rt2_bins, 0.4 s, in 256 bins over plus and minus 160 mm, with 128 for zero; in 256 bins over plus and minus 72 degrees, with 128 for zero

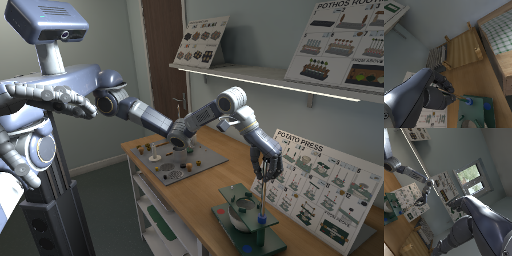R 320 -361 539, 67 23 -71, 36 73 58, 96, tips 15 -12 123, 21 106 124, 4 106 125, -13 107 122, -28 104 102. L 642 -11 282, -1 1 -100, -91 42 1, 5, tips 19 -38 125, 24 -56 125, 6 -60 125, -10 -42 57, -22 -40 52. Base. Camera 569 -629 675, -19 91 -37, 98 18 -6

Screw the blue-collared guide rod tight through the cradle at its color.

0 128 128 128 128 128 128 0 128 128 128 128 128 128 128 128 128 128 128 128 128 128 128 130 127 129 128 127 218 255 127 113 123 127 136 126 128 135 125 128 130 131 129 129 131 128 128 128
